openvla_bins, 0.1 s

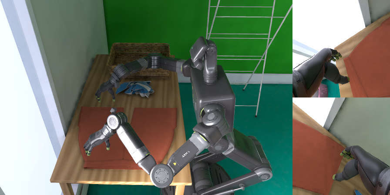R -245 13 1545, 1 78 62, -100 2 -1, 74, tips 15 3 126, 21 91 125, 4 94 125, -12 92 122, -28 94 107. L -233 253 1235, 0 78 62, 99 -7 8, 76, tips 15 -4 125, 21 -95 126, 4 -95 125, -12 -93 122, -28 -95 107. Base. Camera 1080, 0 -78 -62

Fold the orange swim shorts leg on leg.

114 133 132 128 126 127 213 128 127 127 128 126 128 128 127 128 128 126 128 128 126 128 123 131 133 128 125 126 180 128 126 128 128 130 127 128 126 128 128 130 128 128 130 129 128 128 128
